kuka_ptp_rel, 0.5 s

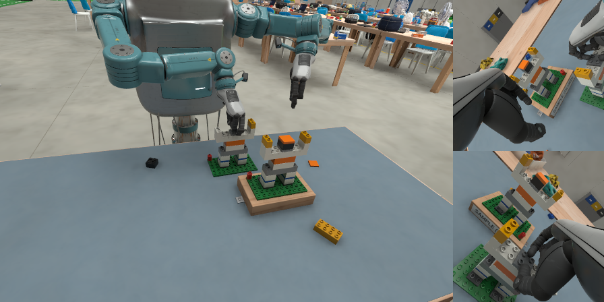R joints 81 -4 -93 99 37 -96 98, 415 109 137, 0 0 -100, 100 6 0, 9, tips 18 30 106, 18 63 108, 6 45 63. L joints 65 82 -52 131 75 -64 26, 423 294 240, 0 0 -100, -91 41 0, 24, tips 15 -20 124, 15 -75 125, 7 -44 74. Torso joints 319. Base. Camera 1036 -114 524, -78 25 -57, 27 96 6

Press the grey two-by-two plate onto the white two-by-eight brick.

R: PTP_REL {A1 1.47, A2 1.35, A3 1.75, A4 2.57, A5 1.54, A6 -0.56, A7 -1.96}
R: GRIP(16.5)
R: SET_thumb({thumb_x -1.0, thumb_y -3.8, thumb_z 0.1})
R: SET_index({index_x -1.0, index_y 5.9, index_z -0.2})
R: SET_middle({middle_x 0.0, middle_y -2.2, middle_z 7.8})
L: PTP_REL {A1 -11.41, A2 1.55, A3 -6.97, A4 7.47, A5 -14.31, A6 12.09, A7 2.48}
L: GRIP(24.1)
